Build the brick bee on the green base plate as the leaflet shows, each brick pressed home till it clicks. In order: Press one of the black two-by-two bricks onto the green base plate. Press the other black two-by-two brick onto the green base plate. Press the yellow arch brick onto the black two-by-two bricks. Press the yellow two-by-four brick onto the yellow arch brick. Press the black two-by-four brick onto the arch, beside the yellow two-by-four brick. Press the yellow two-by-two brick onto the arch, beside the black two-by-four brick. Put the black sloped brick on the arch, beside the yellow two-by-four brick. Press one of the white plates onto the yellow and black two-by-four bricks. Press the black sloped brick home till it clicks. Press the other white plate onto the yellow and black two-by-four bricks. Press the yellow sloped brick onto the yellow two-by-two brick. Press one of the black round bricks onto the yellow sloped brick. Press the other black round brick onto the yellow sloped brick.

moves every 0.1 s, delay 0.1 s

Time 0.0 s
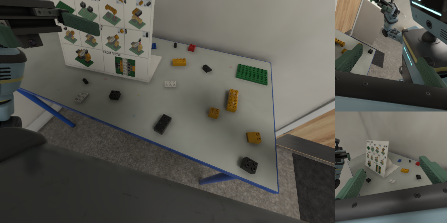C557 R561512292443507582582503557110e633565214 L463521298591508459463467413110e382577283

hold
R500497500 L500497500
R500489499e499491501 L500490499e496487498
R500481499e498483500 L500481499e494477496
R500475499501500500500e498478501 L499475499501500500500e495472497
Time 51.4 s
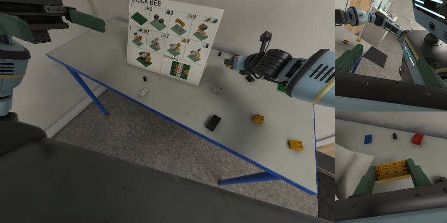C557 R575588374491554584599499511062e614540262 L464522303591508459463467413110e381574285

R501489456499487500500e528482465
R501492464500490500500e520484472
R501495473500493500500e513490480
R501497486
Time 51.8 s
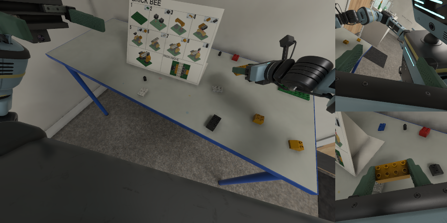C557 R576583355474554580595499531062e627532245 L464522303591508458463467413110e381574285

hold
hold
R500500500
hold
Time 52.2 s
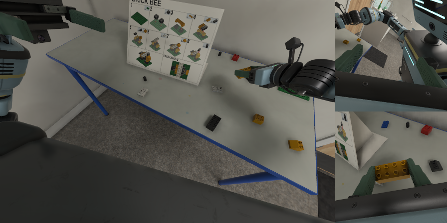C557 R576582352473554580595499533062e628532244 L464522302591508458463467413110e381574285

B500499500
B500496501
B500492503
B500489504
B500486505
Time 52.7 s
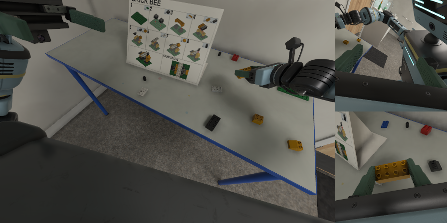C557 R576582352473554580595499532062e629532244 L464522303591508458463467413110e381574285

B500483505
B500481506
B500478507
B500475509
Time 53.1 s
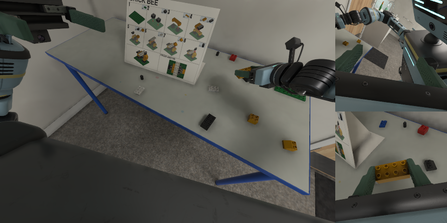C557 R576582352473554580595499532062e629532244 L464522302591508459463467413110e382574285

B500473510
B500471510
B500469510
B500466511
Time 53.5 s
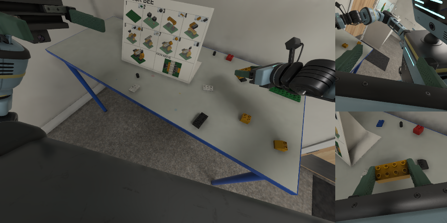C557 R576582352473554580595499532062e630532244 L464522303591508459463467413110e382574284

B500465512
B500464512
B500462513
B500461513
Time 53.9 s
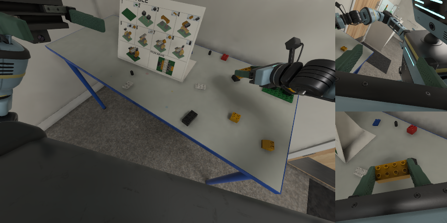C557 R576582352473554580595499532062e630532244 L464522302591508459463467413110e382574284

B500461513
B500461513
B501460514
B501460514
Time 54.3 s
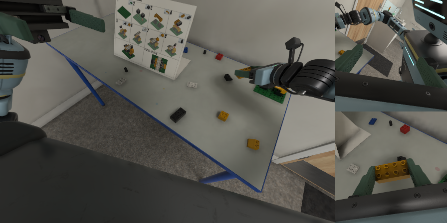C557 R576582353473554580595499532062e630532245 L464522302591508459463467413110e382574284

B500460513
B500461513
B500461513
B500462513
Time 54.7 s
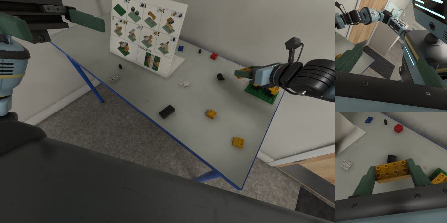C557 R576582353473554580595499532062e630532245 L464522303591508459463467413110e382574284

B500463512
B500465512
B500467511
B500469510
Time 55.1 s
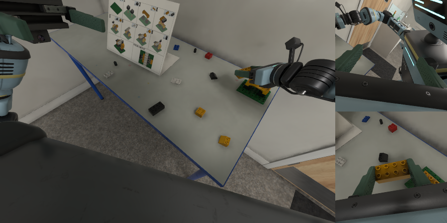C557 R576582353473554580595499532062e629532244 L464522302591508459463467413110e382574284

B500471510
B500473509
B500475508
B500477507
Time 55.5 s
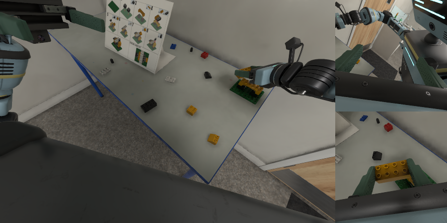C557 R576582353473554580595499532062e629532244 L464522302591508459463467413110e382574285

B500481507
B500484506
B500486505
B500489504
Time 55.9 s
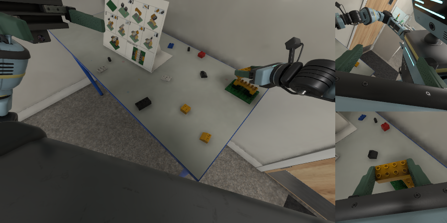C557 R576582353473554580595499533062e629532244 L464522302591508459463467413110e381574285

B500492502
B500496501
hold
hold
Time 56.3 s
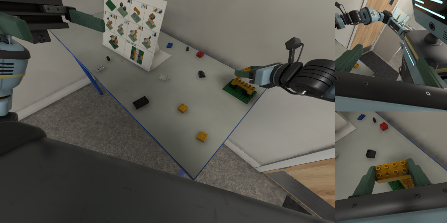C557 R576582353473554580595499533062e628532244 L464522302591508459463467413110e380574285

hold
hold
R501498498499498500500
R503495495499496500500
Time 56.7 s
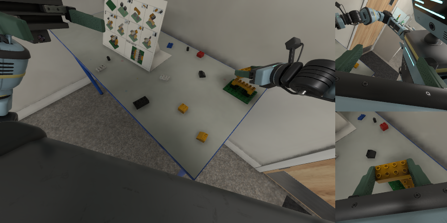C557 R576582352473554579594499533062e628531244 L464522302591508459463467413110e381574285

R504492493499494500500
R505492491499493500500e502483492 Le500500500
R506492490499492500500e504491490
R506496489500491501500e506499488 Le500500500
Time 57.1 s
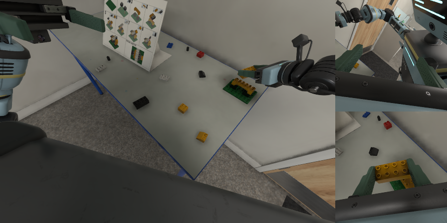C557 R578579349466556576591500541062e629525241 L464522303591508458463467413110e381574285

R505501490502490502500
R505506492502490501500
R508511496502490501500
R510514500501489501500
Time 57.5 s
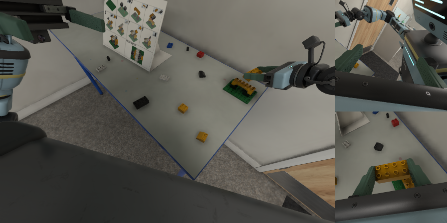C557 R580580346454553571584500554062e632534236 L464522302591508459463467413110e381574285

R512517504500490500500
R510516506500491499500
R508515507500492499500
R507514507500494499500
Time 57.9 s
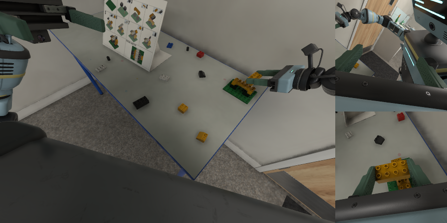C557 R585586347445553564576501565062e631545238 L464522302591508459463467413110e381574285

R506512506500496499500
R505508504500497499500
R503504502
R501502500500499500500
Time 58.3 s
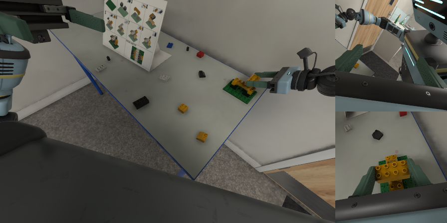C557 R587591349441554561572500570062e629548241 L464522302591508459463467413110e381574285

hold
hold
R494501506
R488503511499500500500
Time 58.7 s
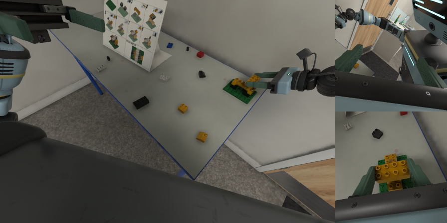C557 R587591350441554560571500570062e629548242 L464522303591508459463467413110e381574285

R485504513
R487504512
R491504508
R495505504
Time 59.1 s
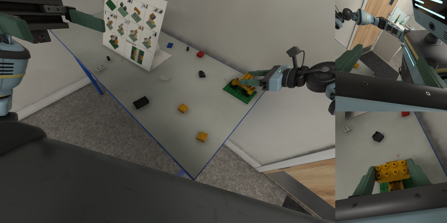C557 R581593355441554560571501570062e625549247 L464522302591508458463467413110e381574285

hold
hold
R500500500
hold
hold
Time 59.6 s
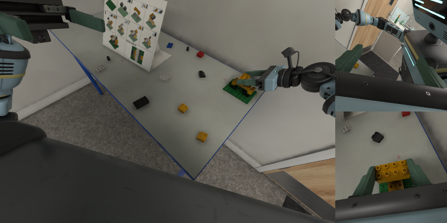C557 R581594355441554560571501570062e625550248 L464522302591508458463467413110e381574285

R500502500500499500500
R500503499
R500504499
R500504499
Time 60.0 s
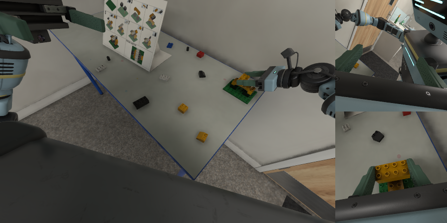C557 R581595355440554559571501571062e625551248 L464522302591508458463467413110e381574285

R500503500
R500502501
R501502501
R501503499
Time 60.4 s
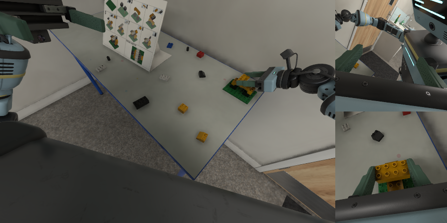C557 R581595355440554559571501571062e624551248 L464522303591508459463467413110e381574285

R501508499499500499500
R500513498498500499500
R500516498
R500517498497499498500
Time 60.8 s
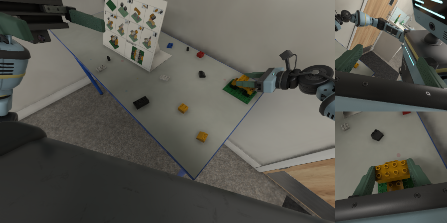C557 R581596356440554560571500570062e624552248 L464522303591508459463467413110e381574286

R500517498
R500516498
R500510499498500499500
R500503500499500500500
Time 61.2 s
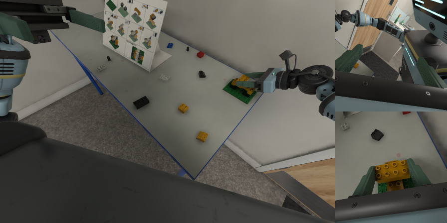C557 R581596355440554560571500571062e624552248 L464522303591508459463467413110e381574286

R500502500
R500502500500500500500
hold
hold
R500502500500500500527
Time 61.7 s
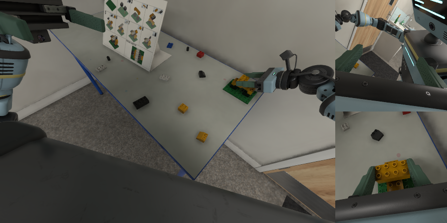C557 R581596355440554560571500571062e624552248 L464522302591508458463467413110e381574285

hold
hold
hold
R500497500
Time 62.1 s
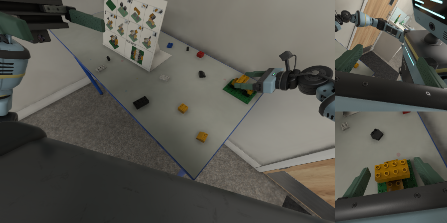C557 R581597355440554560571500571089e624552247 L464522302591508458463467413110e381574285

R500487500
R499476500e504482499
R491469496
R481469490499501499500
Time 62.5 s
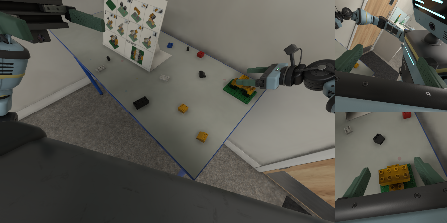C557 R579588355440554560571500571089e626546247 L464522302591508458463467413110e381574285

R469480483499502497500
R460492479499502497500
R455500479499501498500
R454502483500501498500
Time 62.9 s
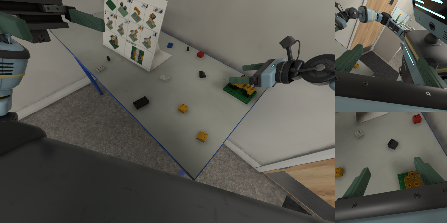C557 R564583346444557560573499569089e627534246 L464522302591508458463467413110e381574285

R456503487500500499500
R459503489
R462505491500499501500e484484518
R462505493500498501500e490506515
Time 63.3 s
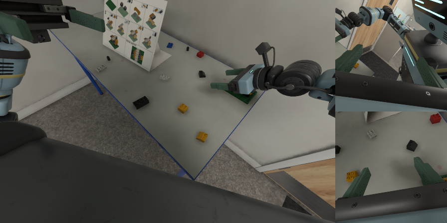C557 R546585341444557560572497569089e621523253 L464522302591508458463467413110e381574285

R461507494e493525513 Le500501500
R458508494500499501500
R454507496
R451509495501501501500
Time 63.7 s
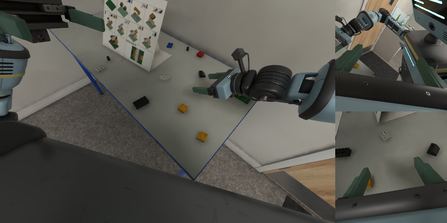C557 R530587339443557559571498570089e618531257 L464522302591508459463467413110e381574285

R451508496501502502500e478534519
R451509496501502502500e473530520
R451509497501502502500e469528520
R451509496500503501500e466528519
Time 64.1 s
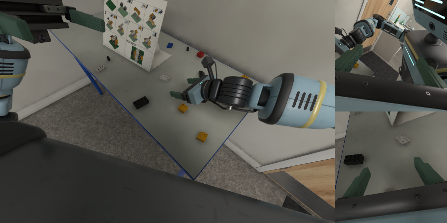C557 R507591337443554561573499568089e605549268 L464522303591508458463467413110e381574285

R451508496500504500500e463526518
R451507495500504500500e459521518
R452507495499504500500e457517516
R454507495499505500500e456514514
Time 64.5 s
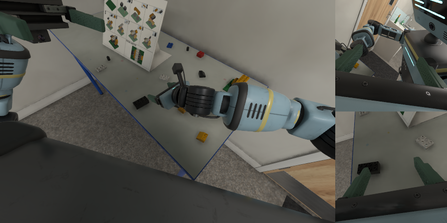C557 R486595335446555564577500564089e588558276 L464522302591508458463467413110e381574285

R457506496499505499500e457511511
R465505496499504499500e464503509
R474503497e474498507
R486502499500501500500
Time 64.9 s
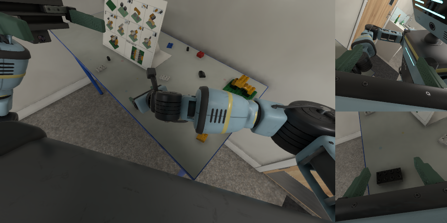C557 R470597334451556566580500560089e573560280 L464522303591508458463467413110e381574285

R495501499
hold
hold
R501512500
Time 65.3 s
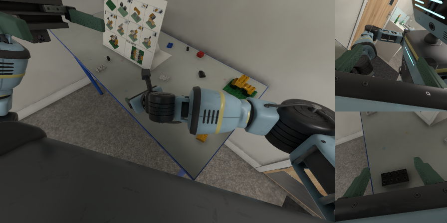C557 R469597333451556567581500559089e571560280 L464522302591508458463467413110e381574285

R500523499500499500500
R500525499
R501519499501499500500e499510496
R501511500
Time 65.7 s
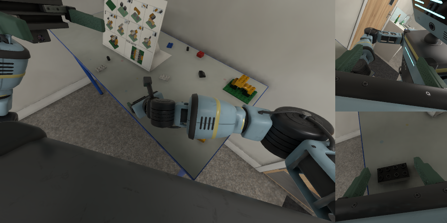C557 R469605333450556566580500560089e571565278 L464522302591508459463467413110e381574285

hold
R500501500
hold
R500500500500500500460
R500500500500500500460
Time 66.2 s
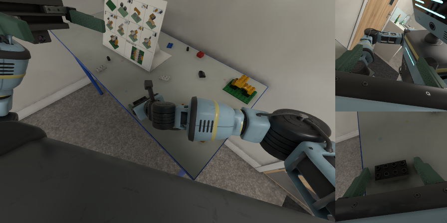C557 R469607333450556566580500560089e571567278 L464522303591508458463467413110e381574285

R500500500500500500460
R500500500500500500460
R500500500500500500490
R500500500500500500490
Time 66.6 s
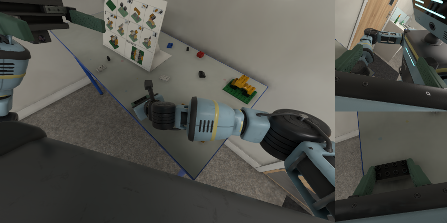C557 R469607333450556566580500560062e571567278 L464522303591508458463467413110e381574285

R500500500500500500490
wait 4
R499486500
R501472500
R507462502e509474507
R515460505e516470506
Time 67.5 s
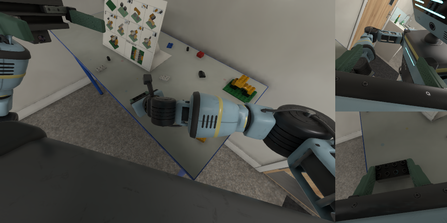C557 R470598334450556566580500560062e573561279 L464522303591508458463467413110e381574285

R529467510e527473501
R543479514500499500500e537480494
R549486517e542483489
R550488517500499500500e539483487
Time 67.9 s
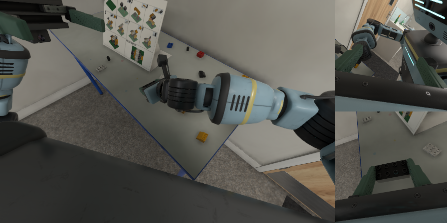C557 R487586339449556566579500561062e587551278 L464522303591508459463467413110e381574285

R549489516e536482486
R550489516500499500500e535481484
R550489515
R551489515500499500500
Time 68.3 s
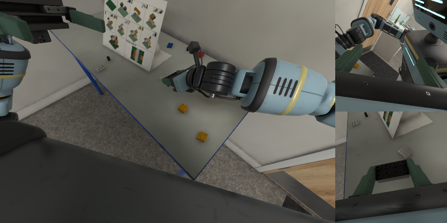C557 R508582346449556565578500562062e602543271 L464522303591508459463467413110e381574285

R551491513
R552492510500499500500e525478481
R552493507499498500500
R553494506
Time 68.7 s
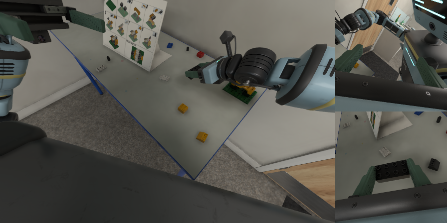C557 R530578350447556564577500564062e614535262 L464522303591508459463467413110e381574285

R554496503500498500500
R553498500
R553500497500498499500
R552502494500497499500
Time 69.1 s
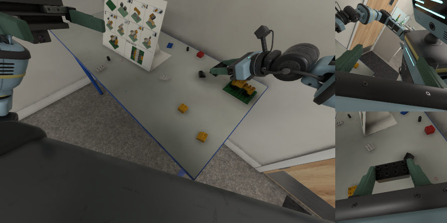C557 R553577351446556563576500565062e623535251 L464522303591508459463467413110e381574285

R552503492500497500500
R553504490500497500500
R552505488500497500500
R551505488
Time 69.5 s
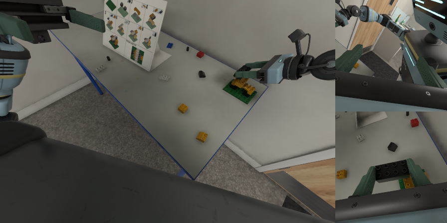C557 R576578346443556561573500568062e630542240 L464522303591508459463467413110e381574285

R546509490500498500500
R539514492500498500500
R525519495e502507494
R511520498
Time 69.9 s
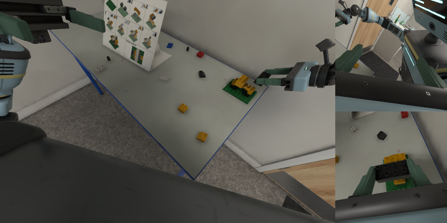C557 R592584343441555559571500570062e633547234 L464522303591508459463467413110e381574285

R502513500500500499500
R500505500
hold
hold
R494502505500499501500
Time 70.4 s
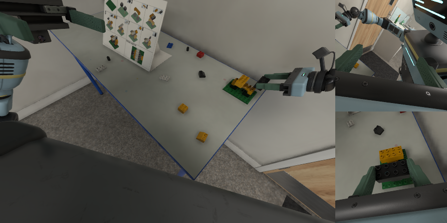C557 R593587343442556559571500570062e633548234 L464522303591508459463467413110e381574285

R489503511
R487504513
R489503512
R493503508
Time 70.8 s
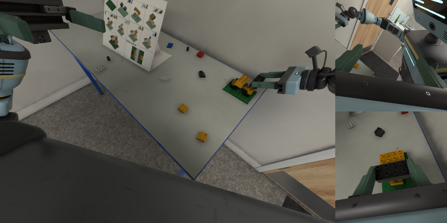C557 R588588347441555559571500571062e630549239 L464522303591508458463467413110e381574285

R496503504
R499508501
R499511501
R499511501
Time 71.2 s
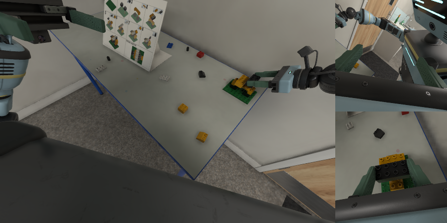C557 R587591349441555559571500571062e629551241 L464522303591508458463467413110e381574285

R499508501500499500500
R499504500
hold
hold
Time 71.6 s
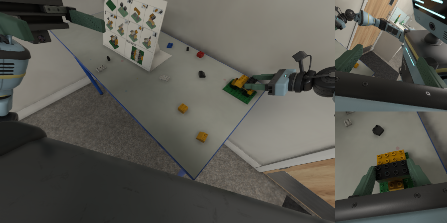C557 R586594349440555558570500571062e628552241 L464522303591508458463467413110e381574285

hold
R501500501
R501500501500501500500
R500502501
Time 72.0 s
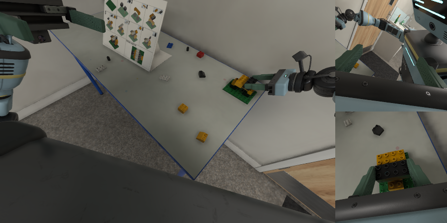C557 R587594349441555559570500571062e628552241 L464522303591508458463467413110e381574285

R500503500
R500503499
R500503499
R500503500
